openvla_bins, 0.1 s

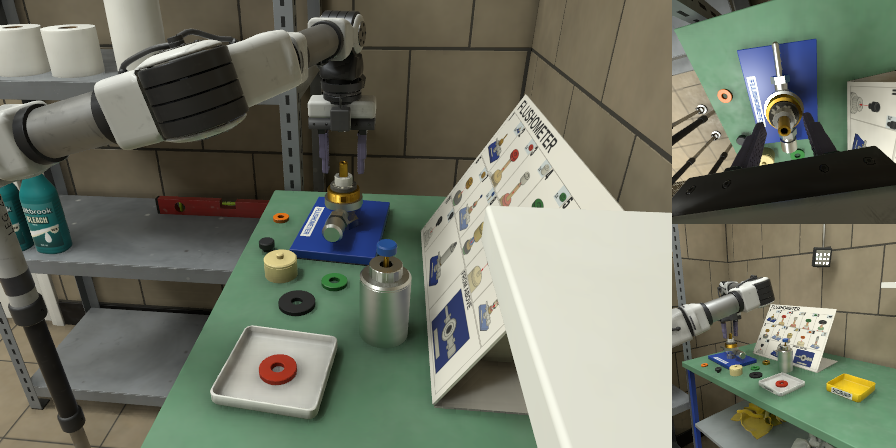R 13 -104 917, 2 88 47, 99 3 -10, 52. Base. Camera 477, -1 -88 -47

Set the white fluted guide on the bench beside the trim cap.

128 132 130 128 128 128 120 128 128 128
